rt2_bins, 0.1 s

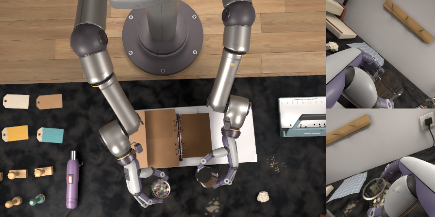R 820 -257 112, 54 68 -50, 82 -57 11, 57, tips 17 13 137, 26 86 138, 5 88 138, -15 86 134. L 825 -87 96, 35 -90 -26, -93 -36 -1, 62, tips 17 -14 137, 26 -93 138, 5 -92 138, -15 -88 134. Camera 668 -194 1076, -11 3 -99, 30 95 -1

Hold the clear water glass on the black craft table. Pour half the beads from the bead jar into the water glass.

0 127 133 133 114 123 128 153 128 128 128 128 128 128 128 128 128 128 128 128 122 128 129 128 128 124 142 128 128 128 128 128 128 128 128 128 128 128 128
